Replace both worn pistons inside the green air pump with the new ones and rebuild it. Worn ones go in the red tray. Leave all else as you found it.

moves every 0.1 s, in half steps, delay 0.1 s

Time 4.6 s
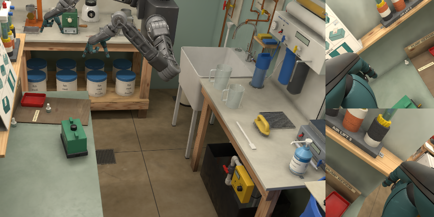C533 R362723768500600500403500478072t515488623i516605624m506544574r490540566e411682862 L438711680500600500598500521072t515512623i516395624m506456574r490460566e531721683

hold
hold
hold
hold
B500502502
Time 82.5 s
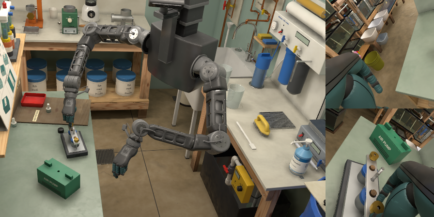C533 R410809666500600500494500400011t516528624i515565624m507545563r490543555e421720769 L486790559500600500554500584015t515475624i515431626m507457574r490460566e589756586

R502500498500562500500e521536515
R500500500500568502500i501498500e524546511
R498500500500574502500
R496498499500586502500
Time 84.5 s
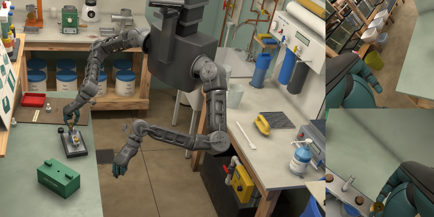C533 R410809666500600501410500456007t517531624i516564624m506543569r490540561e432744767 L486790559500600500554500584015t515475624i515431626m507457574r490460566e589756586

R500500502498406498500m500500497r500501497
R500500502498418500500e476438505
R498502502498428500500t500512496m500501497r500501498e475448493
R496502501498436498500
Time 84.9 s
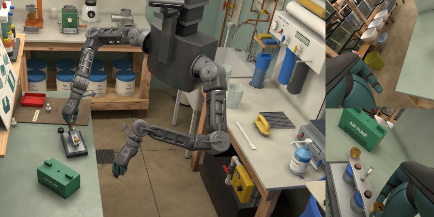C533 R410809666500600501465501406007t517531624i515564624m506543565r490542557e425727772 L486790559500600500554500584015t515475624i515431626m507457574r490460566e589756586

R496502501500442498500e482476486
R496502501500446500500
R496502501500446500500
R496502499498440500500
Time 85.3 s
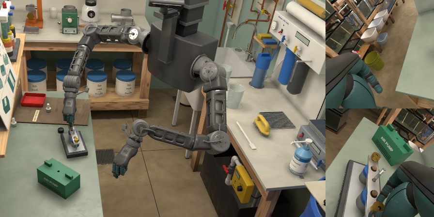C533 R410809666500600501507501400008t518531624i515564624m506544563r490542556e421721769 L486790559500600500554500584015t515475624i515431626m507457574r490460566e589756586

R496500499498436500500
R496500499498432500500
R496502499500418500500
R496502497500402500500t497512497i502489497m500501499r500501499e483538433
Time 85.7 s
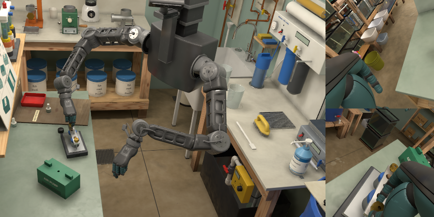C533 R410809666500600500553500415007t518532624i515564624m506544563r490542556e420725765 L486790559500600500554500584015t515475624i515431626m507457574r490460566e589756586

R496502497500394498500
R496500497500394498500
R498502498500394498500
R498502498500394500500
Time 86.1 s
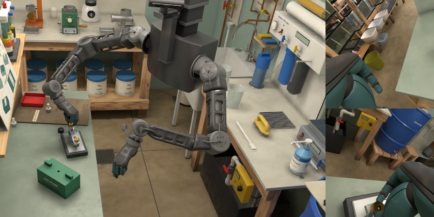C533 R410809666500600500597500475008t518531624i516564625m506545562r490543556e417733749 L486790559500600500554500584015t515475624i515431626m507457574r490460566e589756586

R501502496500394500500e490506418
R501502496500402498500
R501500496500438498500
R503502496500476500500
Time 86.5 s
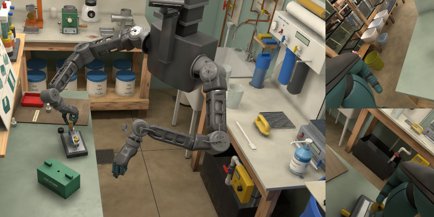C533 R409809666500600500589500545008t517531624i516564625m506545562r490543555e415735733 L486790559500600500554500584015t515475624i515431626m507457574r490460566e589756586

R502502498
hold
Rt499509497i501492498
Rt499503499i500497499
R500502498500510500500t500499500i500501500
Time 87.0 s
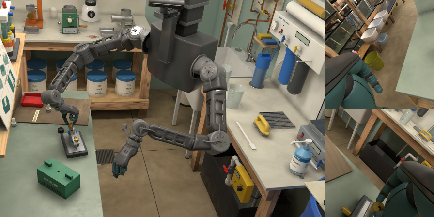C533 R409809666500600500587500549009t517531624i516564625m506545562r490543555e415736731 L486790559500600500554500584015t515475624i515431626m507457574r490460566e589756586

R500502498500546500500t500498500i500502500
R500502498498584500500
R500500500498600500500
R500500500500604500500e508482581
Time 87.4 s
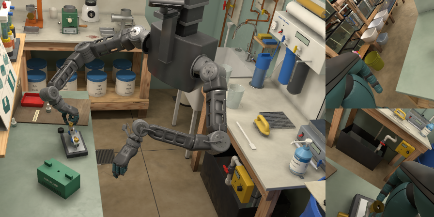C533 R410809666500600500600500509012t517529624i516566625m506545562r490543555e416736737 L486790559500600500554500584015t515475624i515431626m507457574r490460566e589756586

R500500500500606500500
R500498500500606502500
R500498500498604502500
R500500500498602502500
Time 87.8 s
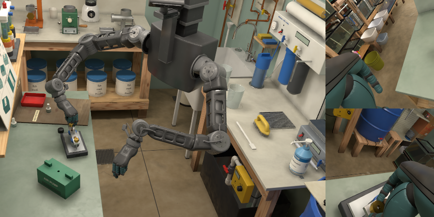C533 R410809666500600501577501436012t517528624i516566625m506545562r490543555e418731754 L486790559500600500554500584015t515475624i515431626m507457574r490460566e589756586

R500500500498588502500t500499500m500499502r500499502
R500500500498572502500
R500498500498566500500t500499500
R502498500498562500500i500499500m500500501
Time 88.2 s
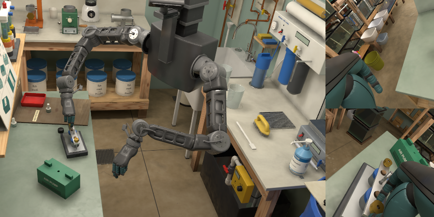C533 R409809666500600501526501403013t517527624i516566625m506544564r490542557e420724766 L486790559500600500554500584015t515475624i515431626m507457574r490460566e589756586

R502500500500556500500t499499500m500500503r500499502
R502500498500554500500r500499503e509502514
R500500498500556500500e515518515
R502502498500562500500i499501500m500499503r500499503e523538515
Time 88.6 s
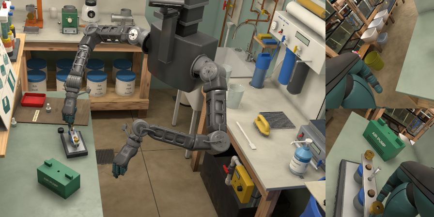C533 R410809666500600501484501401013t516527624i516566625m506544567r490541560e422721770 L486790559500600500554500584015t515475624i515431626m507457574r490460566e589756586

R500500498500570502500m500499503r500499503e528552512
R498498500500578502500i500501500m500500502
R498498500500590502500m500500502
R498498498500600502500m500500502r500500501
